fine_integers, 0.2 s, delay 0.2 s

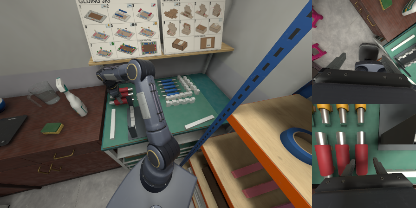R 526 -386 72, -12 -13 -98, -76 65 1, 56. L 458 146 392, 0 0 -100, 0 -100 0, 110. Base. Head -58 49. Camera 15 -67 638, 35 -56 -75, -85 -53 0
52555,-38620,7157,12370,-27043,955,5606,45808,14556,39172,-31408,0,31,11000,0,0,0,-10107,8536

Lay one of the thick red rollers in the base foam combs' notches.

53255,-39336,4564,11303,-27556,1058,5606,45773,14571,39180,-31412,0,16,11000,3,6,3,-10085,8518
